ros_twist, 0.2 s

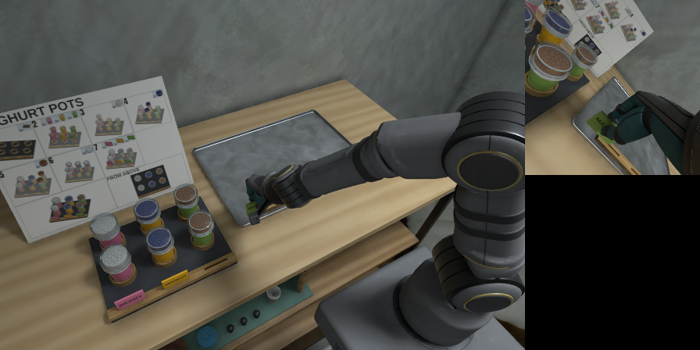R 438 182 103, 7 -5 -100, 100 3 7, 0, tips 13 32 104, 17 44 105, 4 44 106. Base. Camera 6 434 738, 58 -36 -73, -48 -88 5

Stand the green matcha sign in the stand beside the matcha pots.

twist: {linear: {x: -0.109, y: 0.239, z: -0.013}, angular: {x: -0.21, y: 0.00, z: 0.02}}
gripper: {position: 0.000}
thumb: {thumb_x: 0.000, thumb_y: 0.000, thumb_z: 0.000}
index: {index_x: 0.000, index_y: 0.000, index_z: 0.000}
middle: {middle_x: 0.000, middle_y: 0.000, middle_z: 0.000}
cmd_vel: {linear: {x: 0.000, y: 0.000}, angular: {z: 0.00}}
